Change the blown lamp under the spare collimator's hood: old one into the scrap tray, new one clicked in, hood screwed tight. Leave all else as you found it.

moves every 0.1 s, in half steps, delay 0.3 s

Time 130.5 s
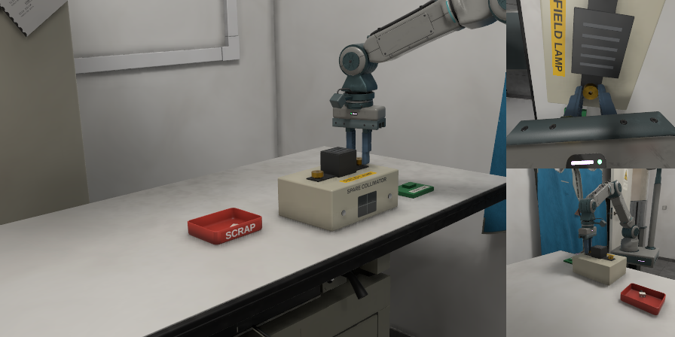C514 R559584588500600500426500568024e624498535

R499502498502520499500e500500500
R499502498500432500511
R499502498498386501500
R500500500500376500500
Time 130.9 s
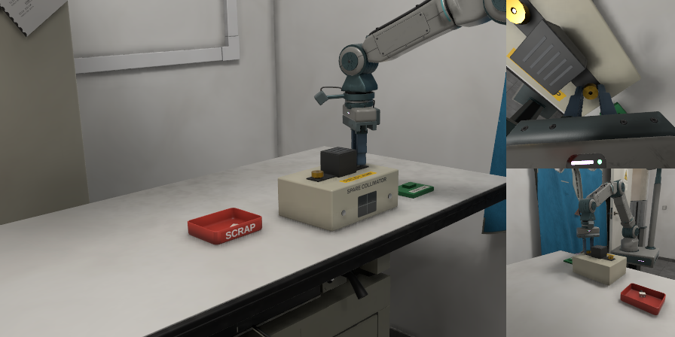C514 R559584588500600500496500600024e620497531

R500500500500376500500
R500500500500376500500
R500500500500376500500e521508527
R500500500499378498500
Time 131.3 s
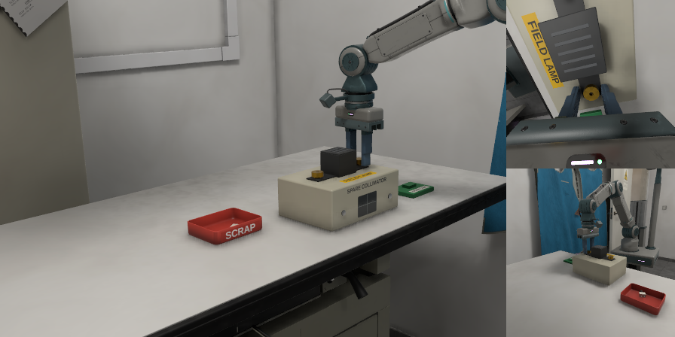C514 R559584588500600500436500577035e623498535

R503500501499378498500
R500500500497376499500
R500500500498376501500e522514529
R500500500500378500500
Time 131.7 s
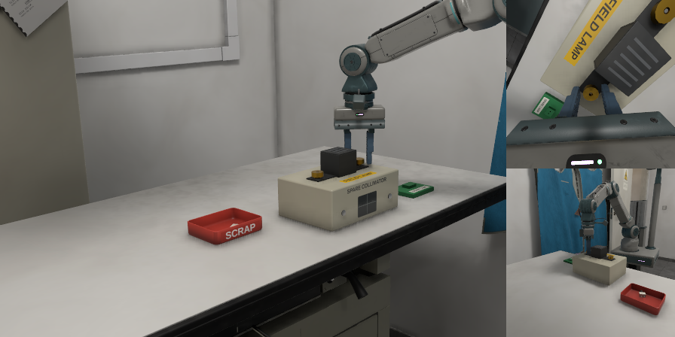C514 R559584588500600500400500499035e628499539

R502498499500378500500
R500498500499376498500e521520531
R499500503499376498500
R501500502500378500500
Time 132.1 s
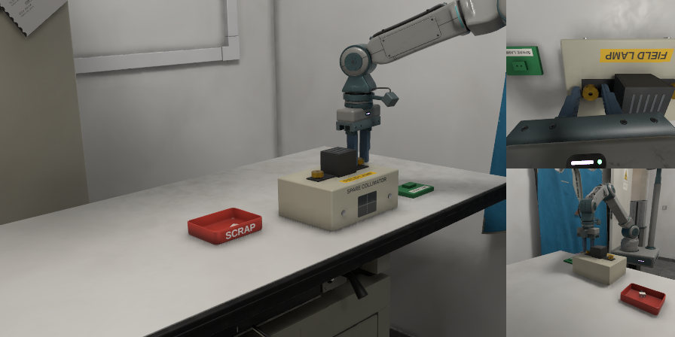C514 R559584588500600500438500421035e632501544

R499500498500378500500
R500500500499376498500e519526532
R500502500499376498500
R501500502499378498500
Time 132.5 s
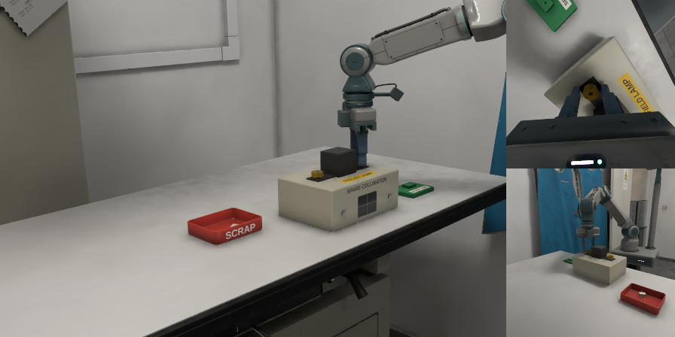C514 R559584588500600500523500403035e636505550

R499498498500378500500
R500500500498394501480e515528527
R500500500500476500500
R501500502500566500500
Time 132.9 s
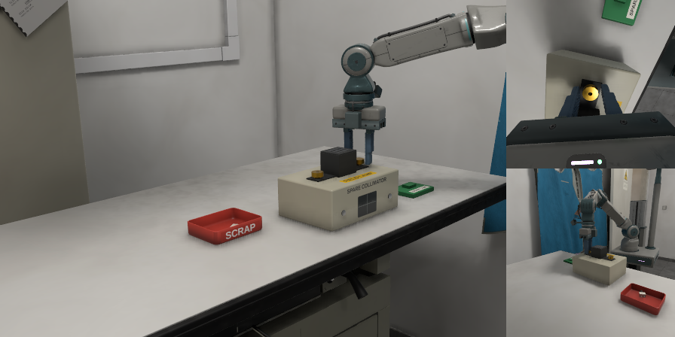C514 R559584588500600500590500457035e640511556

R501500502500614500500e486474475
R503502501500624500500
R502502499500626500500
R502502499500624500500e482476472
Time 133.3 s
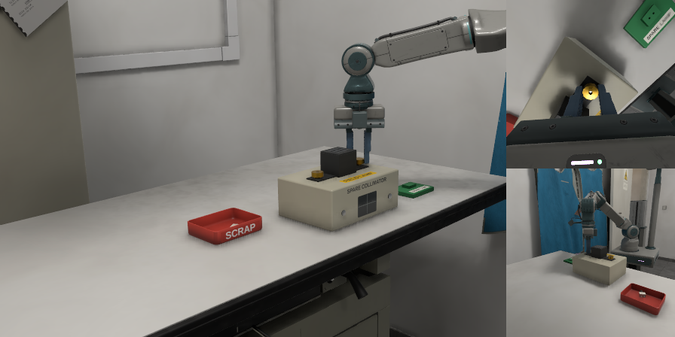C514 R559584588500600500597500477025e641512558

R502502499502624499500
R502502499502624499500
R502502499502624499500e482482472
R502502499500624500500
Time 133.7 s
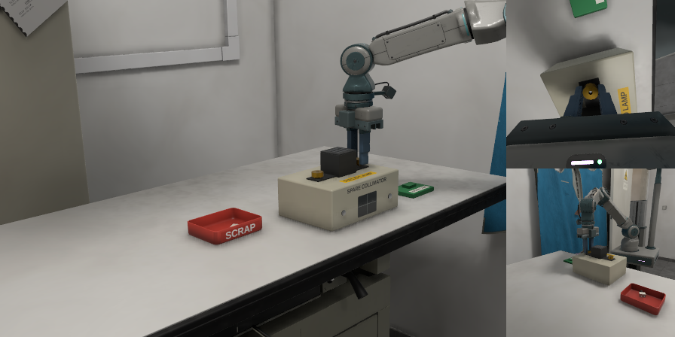C514 R559584588500600500543500410025e637507552

R502502499500624500500
R502502499502626499500
R502502499502626499500e481486475
R502502499500624500500
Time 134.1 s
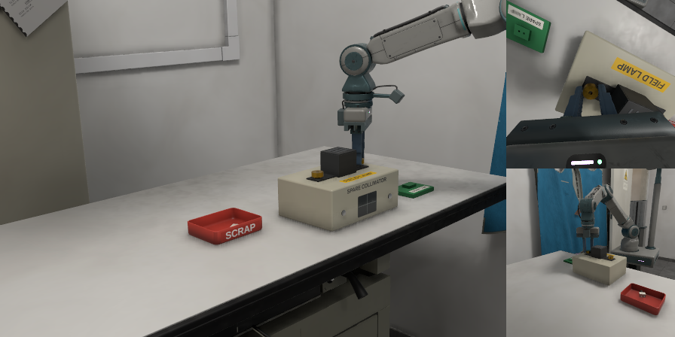C514 R559584588500600500457499410025e633503546

R502502499500622500500
R502502499502624499500
R502502499502624499500
R502502499500624500500e483494480
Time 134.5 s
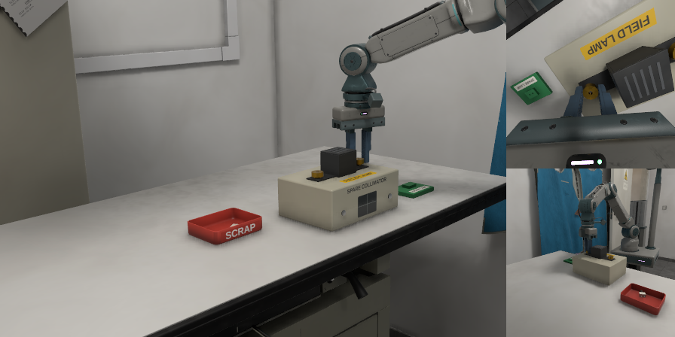C514 R559584589500600500402499478025e629500541

R502502499500624500500
R502502499502622499500
R502502499502622499500
R500502500502616499500
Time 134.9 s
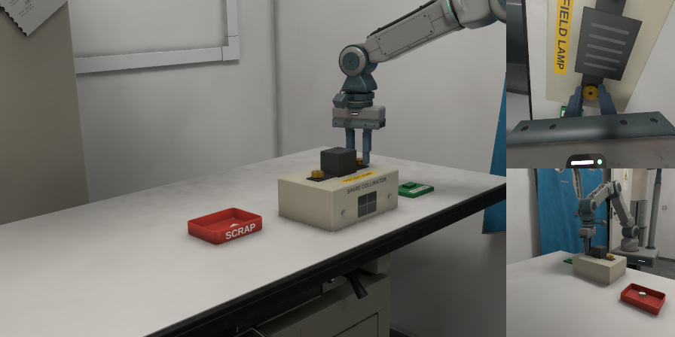C514 R559584588500600500422500562025e624498536

R500502500502574499500
R500500500502528499500
hold
hold
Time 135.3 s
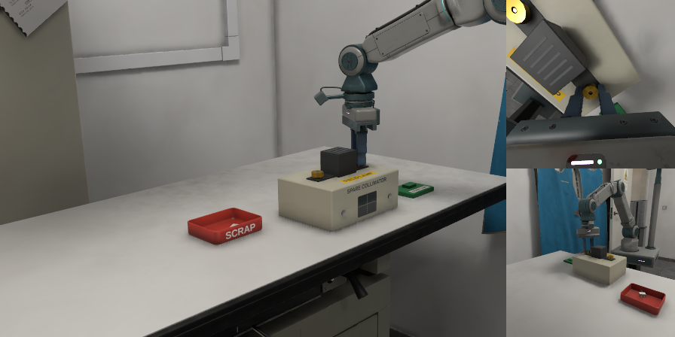C514 R559584588500600500497500600025e620497531

R500500500500450500510e514500512
R500502500500400500500
R500502500500378500500
R500500500500378500500
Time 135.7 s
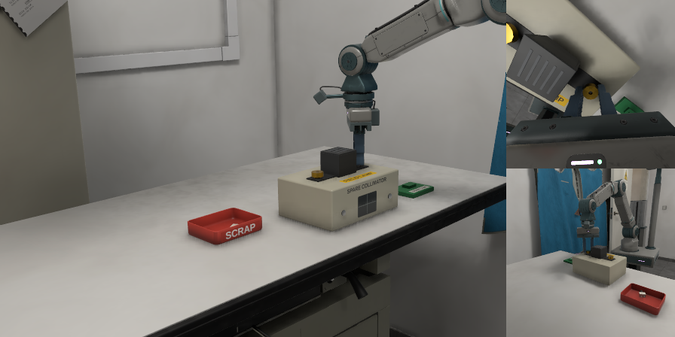C514 R559584588500600500510500600025e619497531

R500498500500376500500
R500500500500376500500e523508526
R500500500500378500500
R501500502497378499500
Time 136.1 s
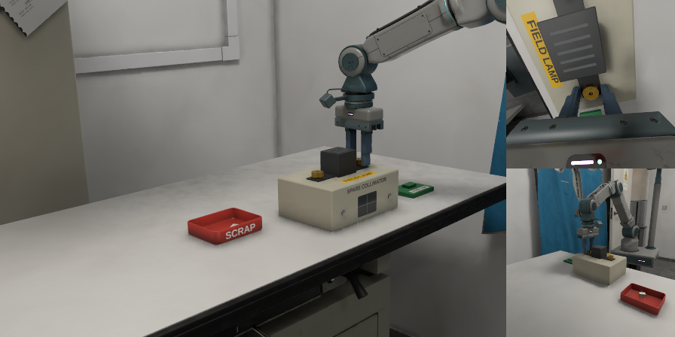C514 R559584588500600500436500577035e623498535

R500500500499376498500
R500500500500376500500
R502500499498376501500e524514528
R500500500497378499500
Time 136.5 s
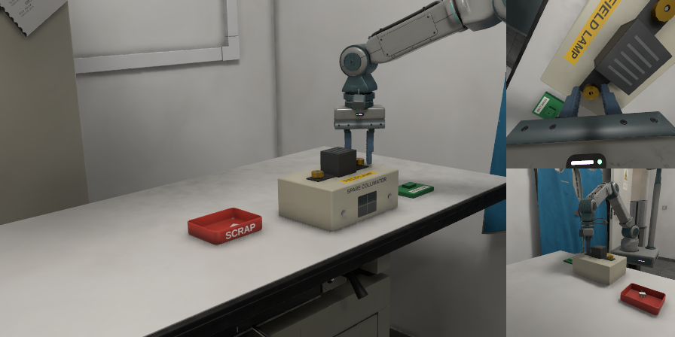C514 R559584588500600500400500499035e628499540

R500500500499378498500
R500500500500376500500e520516529
R500500500500376500500
R501500502500378500500
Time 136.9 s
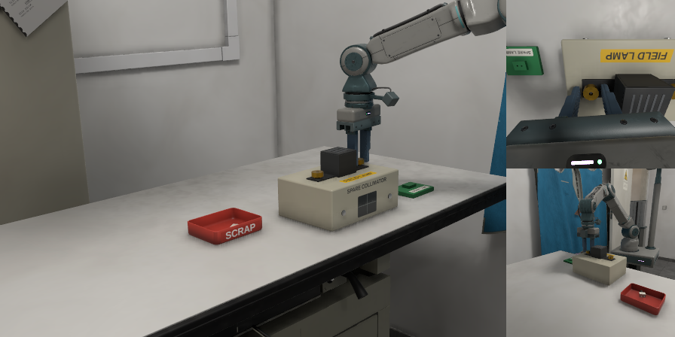C514 R559584588500600499439500421035e632502545

R497500499500378500500e518524530
R500500500499376498500
R501502502499376498500
R500500500500378500500e518528530
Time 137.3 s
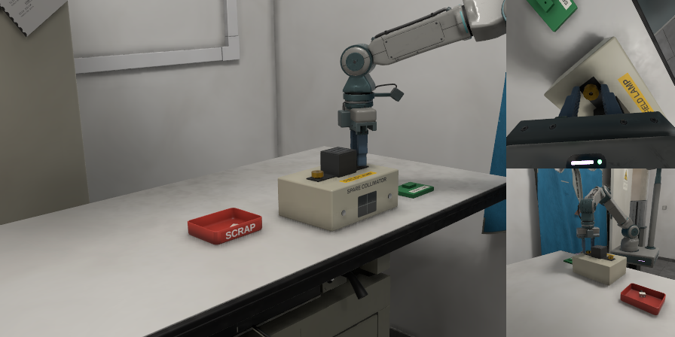C514 R559584589500600500523500403035e636505550

R499498498500378500500
R501500502499394498480
R500500500500476500500
R500500500500566500500e494486487
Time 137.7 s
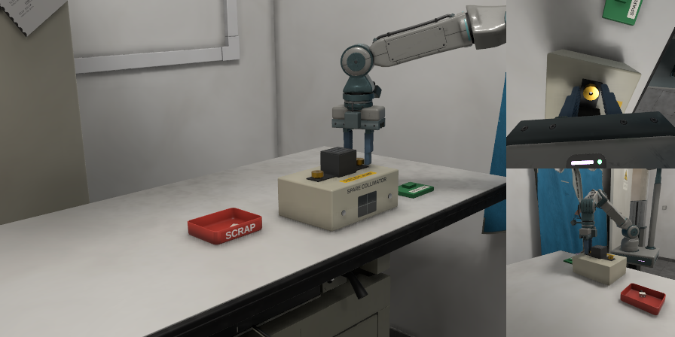C514 R559584588500600500590500457035e640511557

R500500500500614500500
R500500500501624502500
R500500500501624502500
R500502500500624500500e483478474
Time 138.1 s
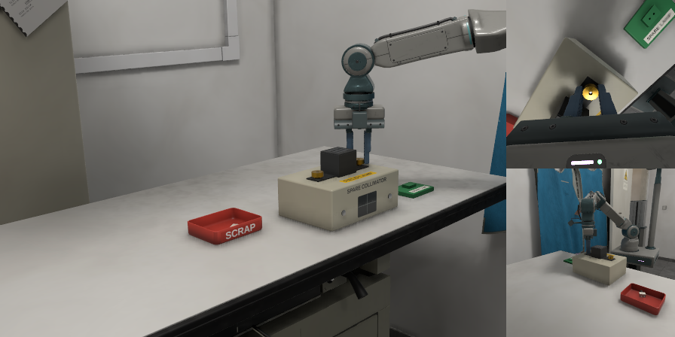C514 R559584589500600500597500477025e640512558

R500502500502624499500
R500502500502624499500
R500502500502622499500
R500502500503622501500e483484474
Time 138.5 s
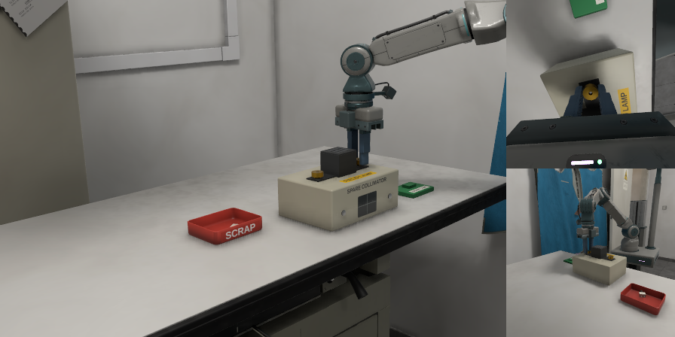C514 R559584588500600499543499410025e637507552

R500502500503624501500
R500502500502624499500
R501502502502624499500
R501502502502622499500e482488476
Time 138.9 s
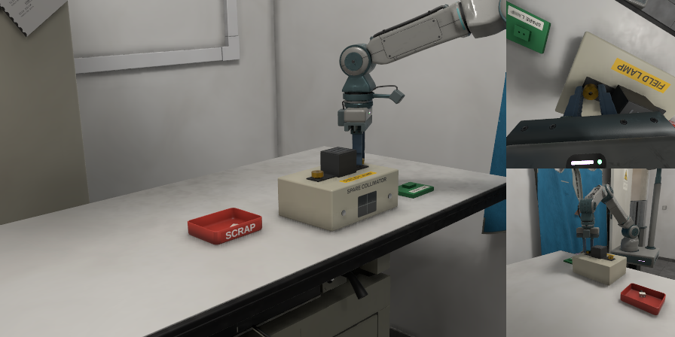C514 R559584588500600499457499410025e633503546

R501502502502622499500
R501502502502624499500
R501502502502624499500
R501502502502622499500e483494480
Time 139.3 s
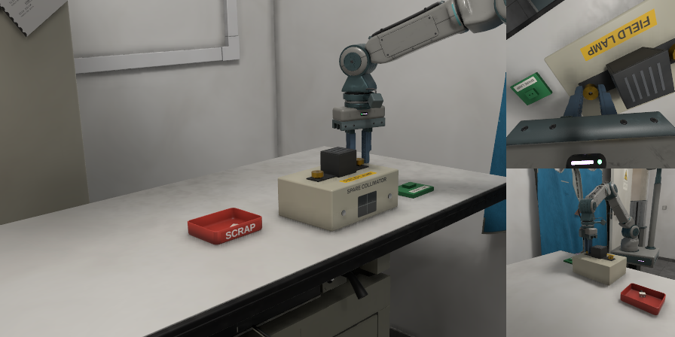C514 R559584588500600500403500478025e628500541

R501502502502622499500
R501502502502624499500
R500502500502624499500
R500500500502608499500
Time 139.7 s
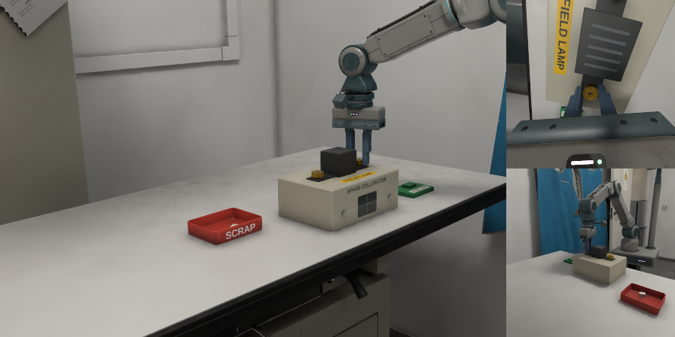C514 R559584588500600500421500562025e624498536

R500500500502524499500
R502502499500434500510e515502514
R503502501500386500500
R501500502500376500500
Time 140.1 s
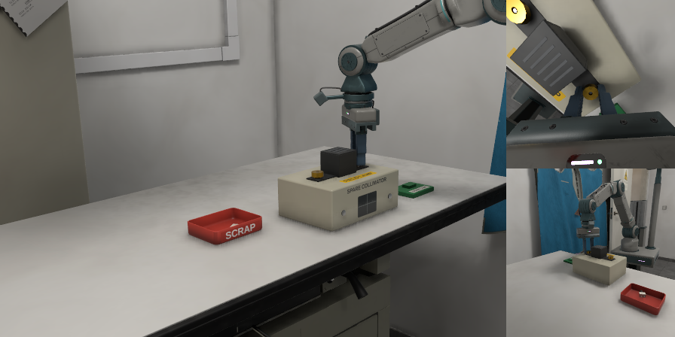C514 R559584588500600500495500600025e620497532

R497498499500376500500
R500500500500376500500e523506524
R501500502500376500500
R500500500498378501500
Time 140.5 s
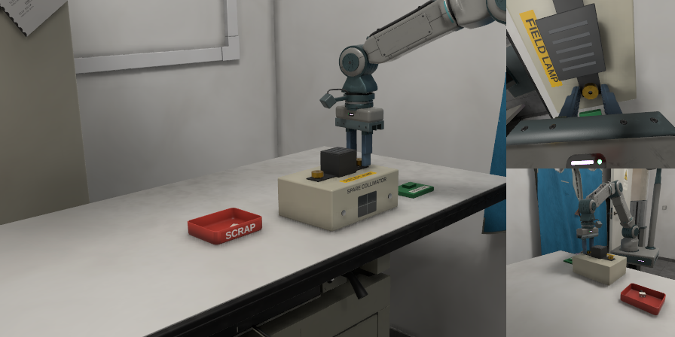C514 R559585589500600500436500577035e623498535

R499500498497378499500
R500500500499376498500e521512527
R500500500500376500500
R500500500500378500500
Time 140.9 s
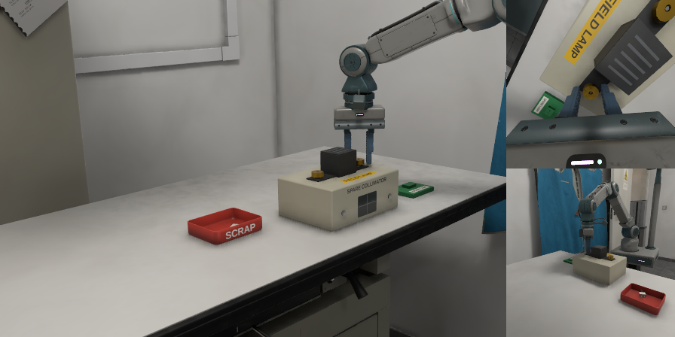C514 R559585588500600500400500498035e628499540

R500500500499378498500
R500500500499376498500e521520531
R501500502500376500500
R503500501498378501500
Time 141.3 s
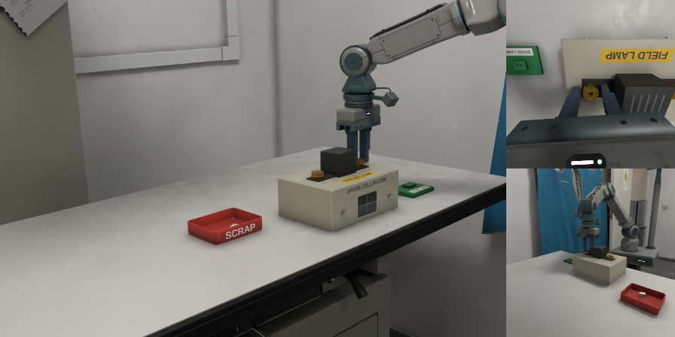C514 R559584588500600500439500421035e632502545

R499500498499378498500
R499500498499376498500e518526530
R500500500500376500500
R501500502500378500500
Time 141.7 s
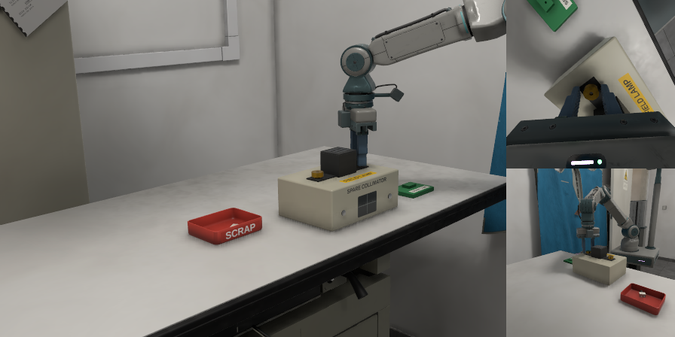C514 R559585589500600500523500403035e636506551

R500500500500378500500
R500500500499384498500e514532529
R500500500499426498500
R500500500500472500500
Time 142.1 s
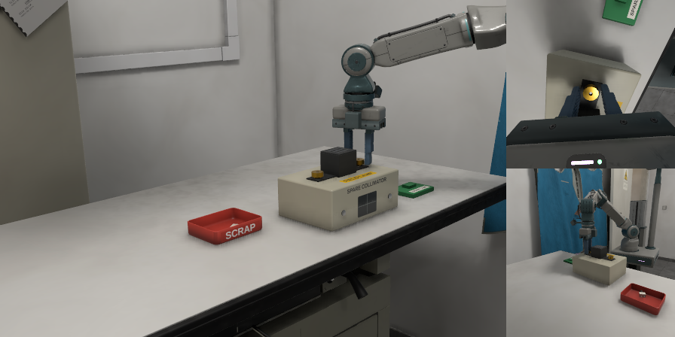C514 R559584589500600500590500457035e640511557

hold
R500500500
R500500500500510500480
R499500498500550500500
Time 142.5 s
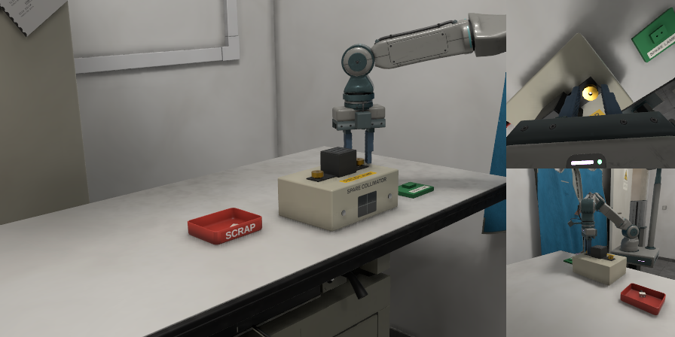C514 R559585589500600500599500511035e642515560

R501500497500594500500
R499500498501618502500e487472475
R502500499501624502500
R503500501500624500500
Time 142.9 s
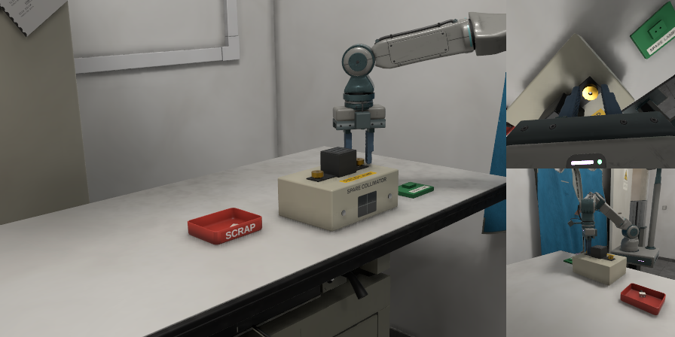C514 R559585589500600500600500497035e641514559

R502500499500624500500
R502500499500622500500e483480474
R502500499500622500500
R504500499500624500500
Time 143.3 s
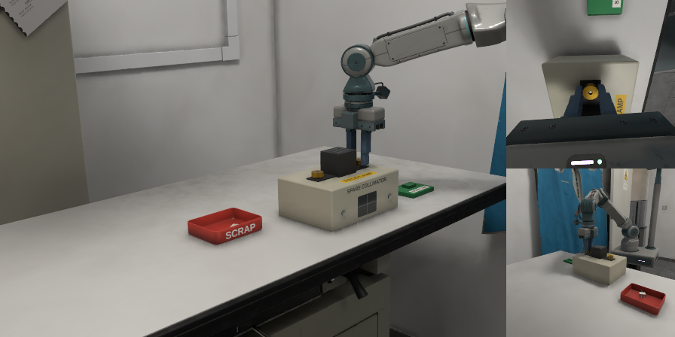C514 R559585588500600500562500421024e638508553

R504500499500624500500
R504500499500624500500e481484475
R504500499500624500500
R504500499500624500500
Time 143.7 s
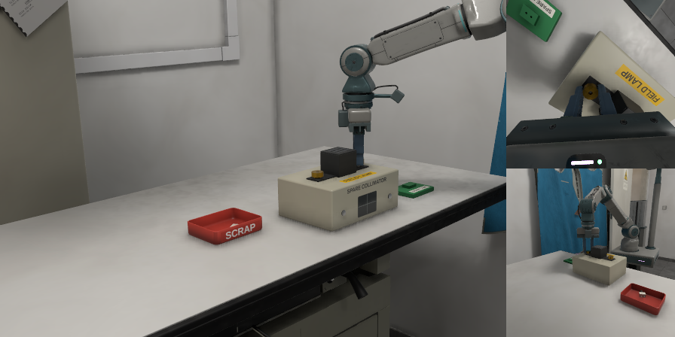C514 R559585588500600500478500403024e634503548

R504500499499624498500
R502500499499622498500e481492479
R501500497500622500500
R502500499502624499500
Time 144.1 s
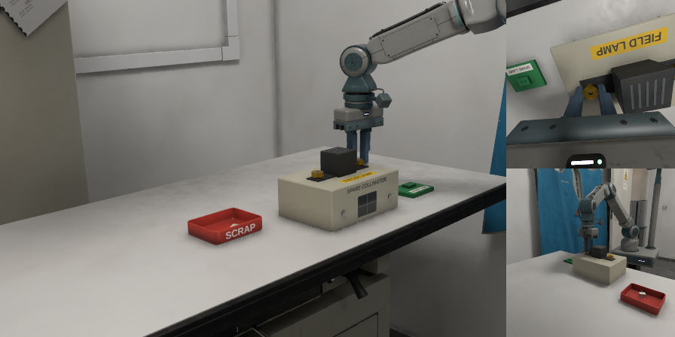C514 R559585589499600500410499457024e630500542

R502500499502624499500
R502500499500624500500e483496480
R502500499500622500500
R502500499500622500500
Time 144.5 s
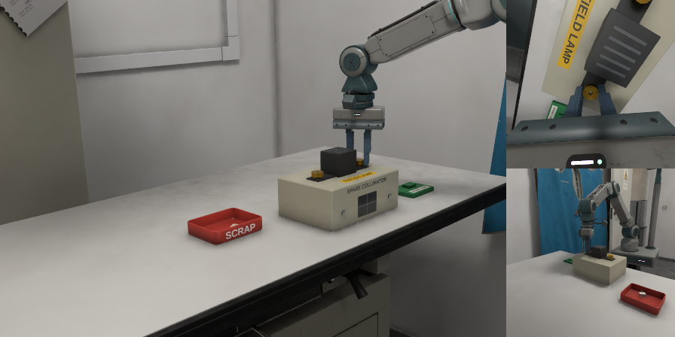C514 R559585588499600500410500543024e625498537

R502500499500608500500
R502500499500526500500
R502500499500434500511e513502513
R502500499500386500500
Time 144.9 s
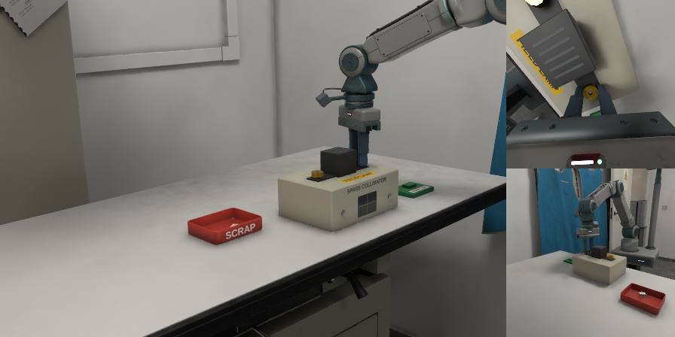C514 R559585588500600500477500597024e621497533

R500500500500376500500
R497500499500374500500e521506525
R500500500500376500500
R503500501500378500500
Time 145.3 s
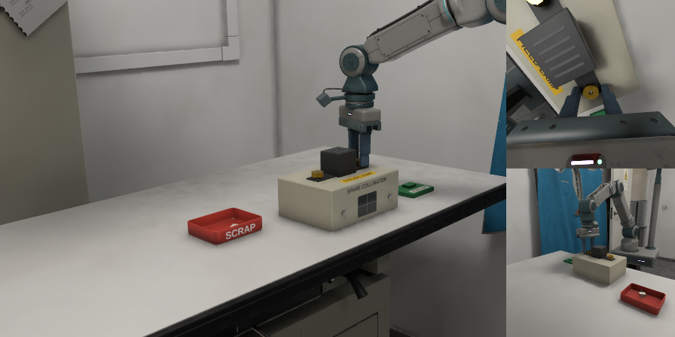C514 R559585588500600500456500590035e622497534

R500500500499376498500
R499500498499376498500e519512527
R500500500500378500500
R500500500498378501500
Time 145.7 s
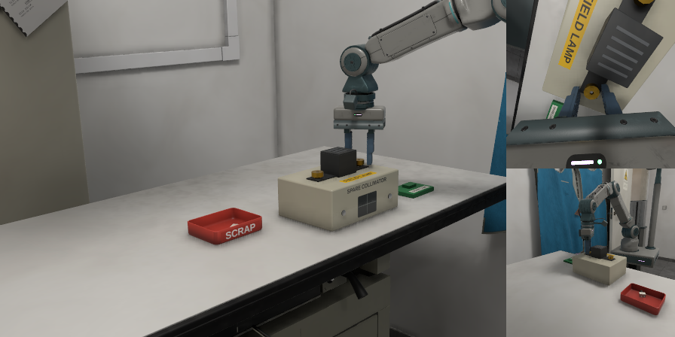C514 R559585588499600500402499521035e627499538

R500500500499376498500
R500500500499376498500e520518529
R500500500500378500500
R501500502498378501500
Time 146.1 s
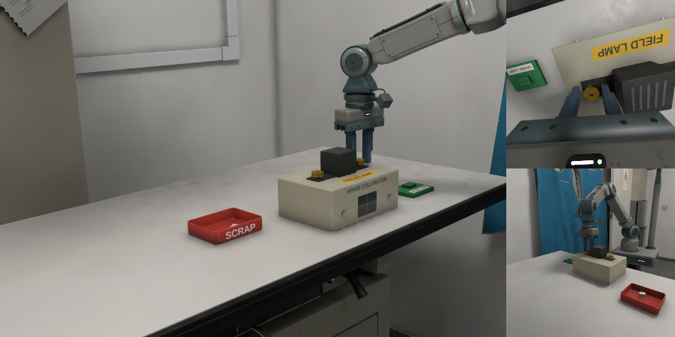C514 R559585588500600500422500437035e631501543

R500500500499376498500
R500500500499376498500e519524532
R500500500500378500500
R500500500500378500500
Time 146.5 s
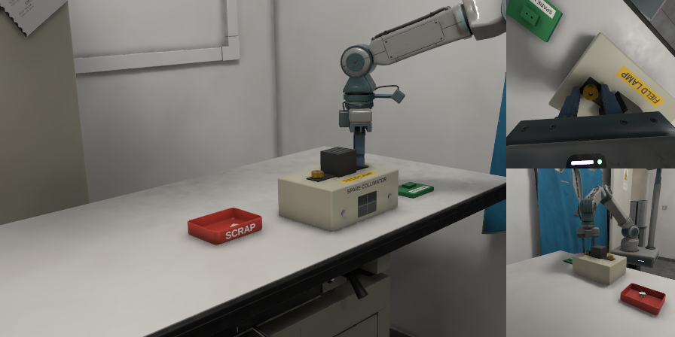C514 R559585588500600500501500400035e635504549

R500500500500376500500e518528530
R498500501499376498500
R501500502499394498480
R499500498500476500500
